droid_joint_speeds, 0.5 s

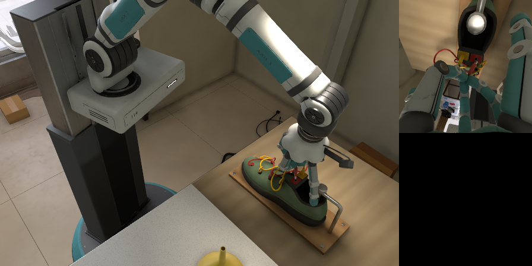R joints 2 34 89 14 65 142, 620 38 161, -12 22 -97, -87 -49 0, 0, tips 0 -8 135, 102 -33 138, 5 6 136, -6 5 136, -102 -33 138. Torso joints 736. Base. Camera 730 -590 825, -39 61 -69, 84 54 0

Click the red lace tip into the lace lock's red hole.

[-0.01, -0.01, 0.02, 0.00, -0.01, 0.01, 1.00, 0.000, 0.000, 0.000, 0.000, 0.000, 0.000, 0.000, 0.000, 0.000, 0.000, 0.000, 0.000, 0.000, 0.000, 0.000, 0.000, 0.000, 0.000, 0.000]
